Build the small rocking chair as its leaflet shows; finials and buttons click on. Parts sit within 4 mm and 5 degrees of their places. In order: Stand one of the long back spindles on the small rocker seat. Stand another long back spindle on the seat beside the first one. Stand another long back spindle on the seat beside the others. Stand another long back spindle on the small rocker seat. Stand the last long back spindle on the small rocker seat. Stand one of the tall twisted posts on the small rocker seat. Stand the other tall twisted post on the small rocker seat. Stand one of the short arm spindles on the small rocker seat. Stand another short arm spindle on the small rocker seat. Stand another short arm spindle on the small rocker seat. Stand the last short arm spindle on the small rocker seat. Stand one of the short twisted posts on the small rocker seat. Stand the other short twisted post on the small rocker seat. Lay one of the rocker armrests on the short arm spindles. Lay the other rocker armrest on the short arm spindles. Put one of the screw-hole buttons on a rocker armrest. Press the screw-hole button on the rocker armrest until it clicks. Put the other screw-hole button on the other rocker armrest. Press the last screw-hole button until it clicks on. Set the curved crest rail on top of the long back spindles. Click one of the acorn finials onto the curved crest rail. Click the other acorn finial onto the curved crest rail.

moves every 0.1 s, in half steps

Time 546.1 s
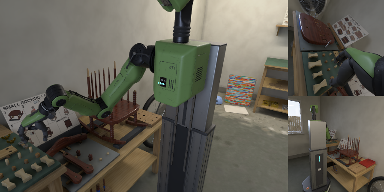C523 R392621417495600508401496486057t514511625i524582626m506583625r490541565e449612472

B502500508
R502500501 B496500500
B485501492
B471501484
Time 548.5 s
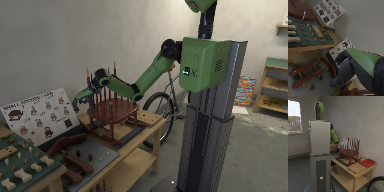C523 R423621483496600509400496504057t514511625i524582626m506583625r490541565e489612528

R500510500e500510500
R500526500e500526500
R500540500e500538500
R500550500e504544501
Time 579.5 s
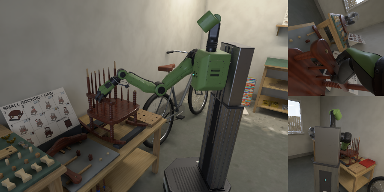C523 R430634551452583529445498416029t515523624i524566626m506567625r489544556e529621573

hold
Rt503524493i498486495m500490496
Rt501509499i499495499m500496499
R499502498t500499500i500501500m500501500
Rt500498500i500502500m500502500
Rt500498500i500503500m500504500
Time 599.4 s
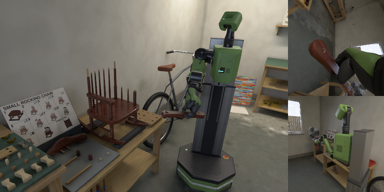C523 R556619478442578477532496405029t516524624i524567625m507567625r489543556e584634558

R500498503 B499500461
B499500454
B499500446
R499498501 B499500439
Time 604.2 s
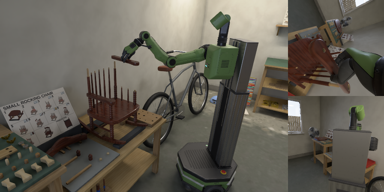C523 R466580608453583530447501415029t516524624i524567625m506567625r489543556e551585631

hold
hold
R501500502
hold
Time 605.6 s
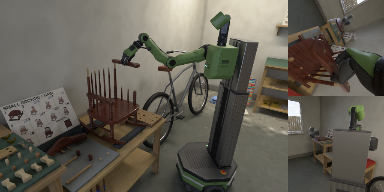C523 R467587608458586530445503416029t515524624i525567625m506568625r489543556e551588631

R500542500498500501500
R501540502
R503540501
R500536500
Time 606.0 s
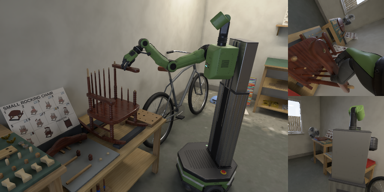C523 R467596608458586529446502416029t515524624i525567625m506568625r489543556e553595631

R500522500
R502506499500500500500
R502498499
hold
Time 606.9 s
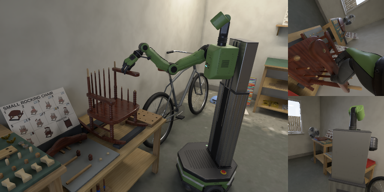C523 R467604608457586529446501416029t515524624i525567625m506568625r489543556e555601631

R500562500
R500564500498500501500
R500564500
R500562500
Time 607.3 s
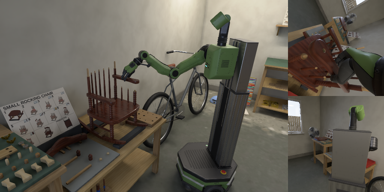C523 R466618608457586528446500416029t515524624i525567625m506568625r489543556e559609632

R500560500
R500556500t504527491i498485495
R501548502
R501536502
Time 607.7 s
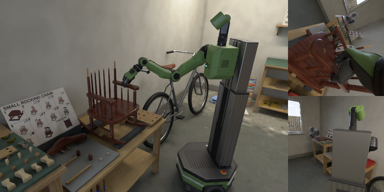C523 R466630608457586528446500416029t516524624i525567625m506567625r489543556e562615633

R500528500
hold
R500504500
hold
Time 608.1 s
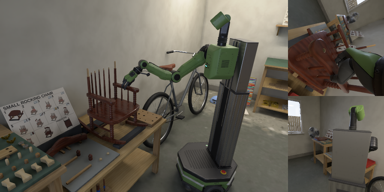C523 R466633608457586528446500416029t516523624i525567625m506567625r489543556e563616633

hold
Rt501514497i499493498m500494498
Rt500501500i500500501m500499500
Rt500499500i500501500m500501500
Rt500498500i500503500m500503500
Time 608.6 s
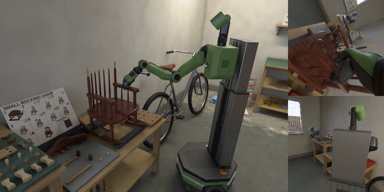C523 R466633608457586528446500416033t516521625i525569626m506569625r489543556e563616633

Rt500497500i500504500m500504500
Rt500493500i500509500m500508500r500499502
Rt500492500i499510500m500510500r500499505
Rr501499505
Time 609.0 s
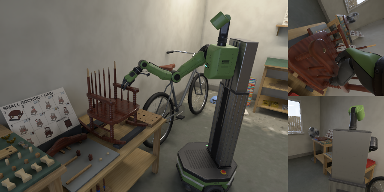C523 R466634608457586528446500416049t516514625i525578626m506578625r489542559e563616633

Rt499497500r501499506
Rr500499505
Rr500499504
hold
Rr500500501
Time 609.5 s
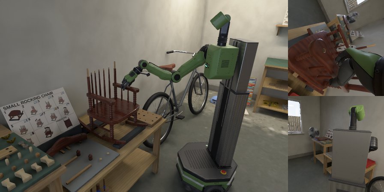C523 R466633608457586528446500416053t515512625i524580626m506580625r490540565e563616633

Rt500501500r500500501
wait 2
R513476493498498501500
R526452484497496499500
R538434482495496498500
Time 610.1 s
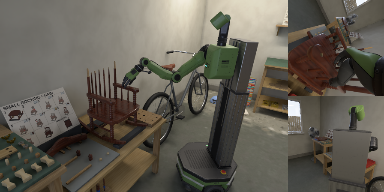C523 R469629607457586527447499415053t515513625i524580626m506580625r490540566e564616631

R546432486492500496500
R556448508488508496500
R564470531483518493500
R566494549480526492500
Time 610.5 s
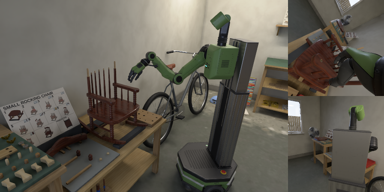C523 R483617609461590520440492420053t515513625i524580626m506580625r490540566e567619630

R565512558479528495500
R564526562482530496500
R565532564482532496500
R567536563482532496500
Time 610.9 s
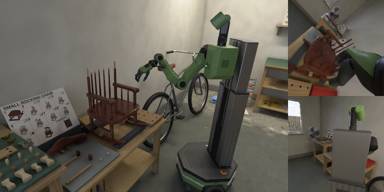C523 R497622621467593514424483437053t515513625i524580626m506580625r490540566e576632635

R571540562482532498500
R574544561481532500500
R578546559481532500500
R579544555484530502500
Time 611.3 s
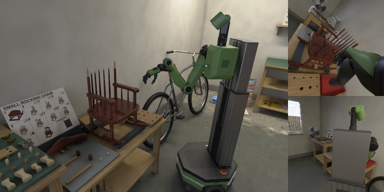C523 R513631633469595508412475459053t515513625i524580626m506580625r490540566e592645643

R575542550485526501500
R563534539487522500500
R546524528492516501500
R524514515
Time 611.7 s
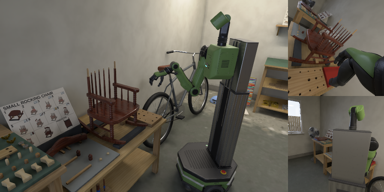C523 R525638641469595505408471474053t515513625i524580626m506580625r490540566e609652651

R506506506
hold
hold
hold
Rt500497500i499504500m500496498
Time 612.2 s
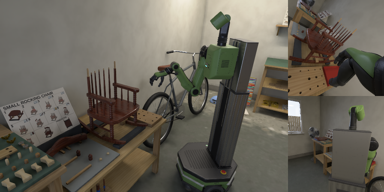C523 R526638641469595505408471474053t515513625i524580626m506580625r490540566e611653652

Rt500490501i496513501m499479488
Rt500481500i495518500m499466469
Rt500479499i494517499m500470460
Rt500485497i494513497m501485464
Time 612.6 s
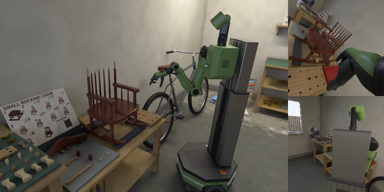C523 R526638641469595505408471474063t515495625i519599626m505547595r490540566e611653652

Ri496507498m501496483
Rt500497499m501499494
Rt500499500m500500497
hold
Rt500514502i500493502
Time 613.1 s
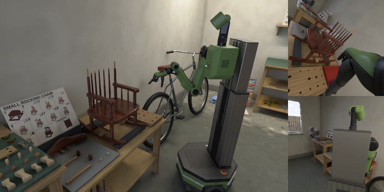C523 R526638641469595505408471474072t515488623i515606624m506543575r490540566e610653652

Rt500517500i500489502
Rt500515497i500488501
Rt500510491i500488495
Rt501512484i500489490
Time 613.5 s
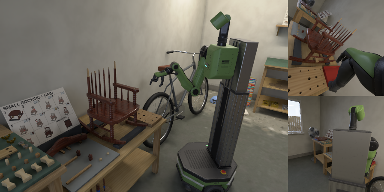C523 R526638641469595505408471474045t515507620i515590625m506543575r490540566e610653652

Rt501510486i501487483
Rt501512491i501489487
Rt501510497i501490493
Rt500502499i500500498m500500499
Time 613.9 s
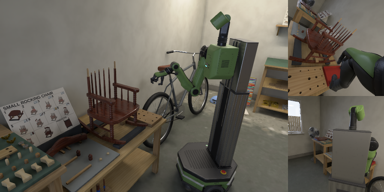C523 R526638641469595505408471474023t517521607i516575608m506543575r490540566e610653652

Rt500505498i501495498m500500498r500500498
Rt500500499i501496500m501500500r501500500
Rt500501500r500500501
Rt500500501i500500501m500500501r500500501
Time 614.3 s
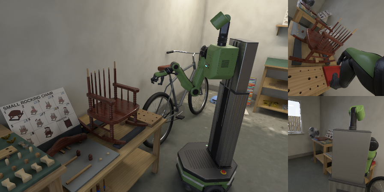C523 R526638641469595505408471474018t517523606i517570608m507543574r490540566e610653652

Rt500505499i500494498m500500498r500500499
Rt500501501i499499500m499500500r500500499
Rt500502500i500496499m500500499
Rt500498501i499502501m500500501r500500501
Ri500502500
hold
Ri500501500 B500500502
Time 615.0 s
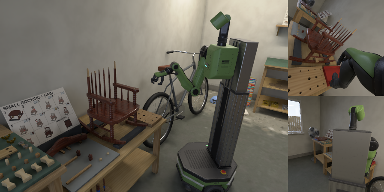C523 R526638641469595505408471474017t517524607i517569607m506543574r490540566e610653652

B501500508
B502500518
B502500529
R499500498 B503500539
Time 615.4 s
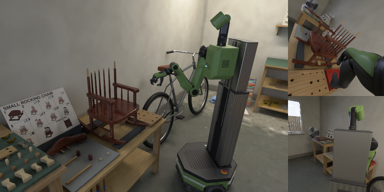C523 R524638635469595503409471470017t517524607i517569608m506543574r490540566e608653650

B504500548
R499500498 B504500556
R500500498 B505500564
B506500570
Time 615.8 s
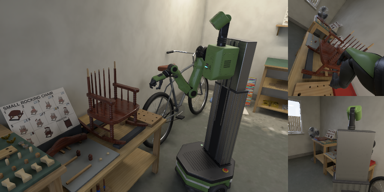C523 R521638613469595498415471455017t517524607i517569608m506543574r490540566e602653642

R500500498500500500500 B506500574
B506500578
B506501581
B507501583
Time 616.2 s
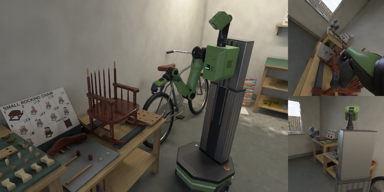C523 R523638583470595491428471437017t517524607i517569608m506543574r490540566e595653629

R500500498 B507501581
B506501579
B506501577
B506500573
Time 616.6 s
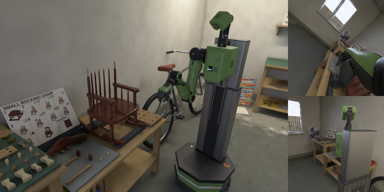C523 R532638553473595484445471422017t517524607i517569608m506543574r490540566e591653615

B506500567
B505500560
B504500552
R501498503 B503500544
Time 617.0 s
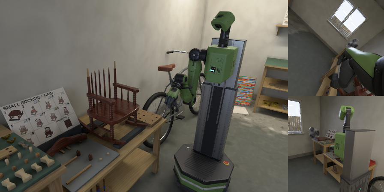C523 R545638529477595479462471412017t517524607i517569608m506543574r490540566e591653603

B503500535
B502500526
B501500515
R499500502 B501500505
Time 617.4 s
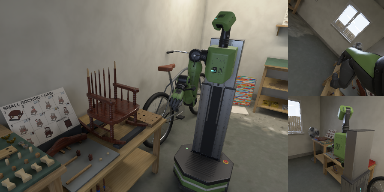C523 R551638522478595478467471410017t517524607i517569608m506543574r490540566e591653598

B504500500
B509500499
B514500499
B520500500
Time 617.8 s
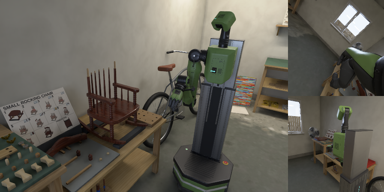C523 R548638519478595478467471410017t517524607i517569608m506543574r490540566e589653595

B525500501
B530500501
B535500501
B540500501
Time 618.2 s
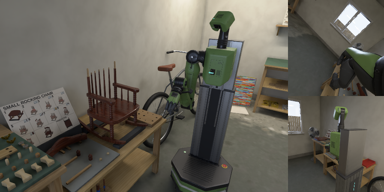C523 R542638507478595478467471410017t517524607i517569608m506543574r490540566e583653584

B545500501
B549500501
B553500501
B557500500
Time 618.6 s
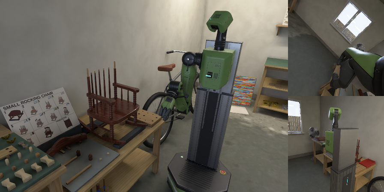C523 R532638488478595478468471410017t517524607i517569608m506543574r490540566e573653566

B561500500
B564500501
B566500501
B569500501
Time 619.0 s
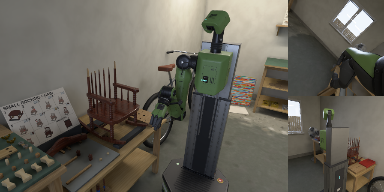C523 R518638464478595478468471410017t517524607i517569608m506543574r490540566e560653542

B571500501
B572500501
B573500501
B574500501
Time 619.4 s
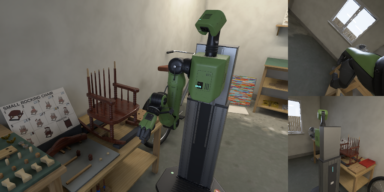C523 R503638436478595478468471410017t517524607i517569608m506543574r490540566e545653515

B575500501
B575500501
B575500501
B574500501
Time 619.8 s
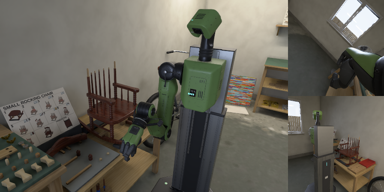C523 R487638407478595478468471410017t517524607i517569608m506543574r490540566e529653487

B573500500
B572500500
B570500501
B567500501
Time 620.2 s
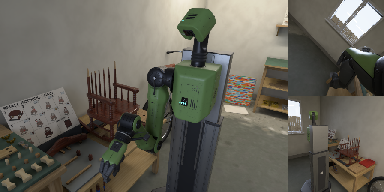C523 R473638380478595478468471410017t517524607i517569608m506543574r490540566e514653459

B564500501
B562500501
B559500501
B554500500
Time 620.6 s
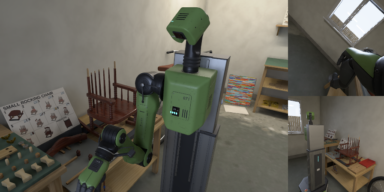C523 R462638359478595478468471410017t517524607i517569608m506543574r490540566e501653436

B550500500
B547500501
B542500501
B537500500
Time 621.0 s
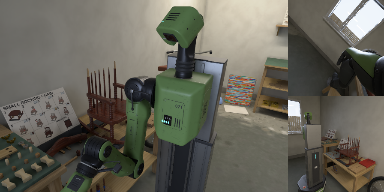C523 R451638340478595478469472409017t517524607i517569608m506543574r490540566e492653418

B532500500
B527500500
B522500500
B517500500
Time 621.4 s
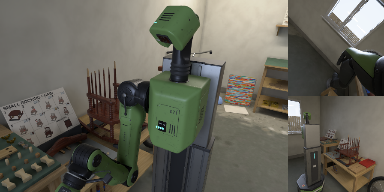C523 R446638331478595478469471409017t517524607i517569608m506543574r490540566e486653407

B511500500
B505500500
B501500498
B500500493
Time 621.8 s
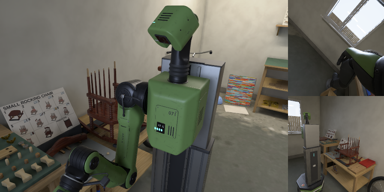C523 R445638328478595478468471410017t517524607i517569608m506543574r490540566e484653404

B501500485
B501500478
B501500471
R501500503 B501500465
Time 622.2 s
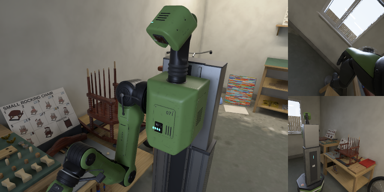C523 R440638333477595479463471411017t517524607i517569608m506543574r490540566e483653407

R501500503500502500500 B502500458
B502500452
B502500446
R500500500500500500500 B502500441
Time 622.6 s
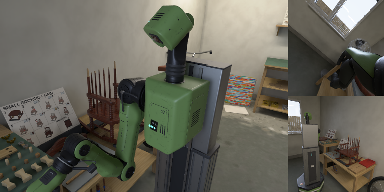C523 R427638350474595483449471419017t517524607i517569608m506543574r490540566e482653414

B502500437
B503500432
B503500427
B503500424
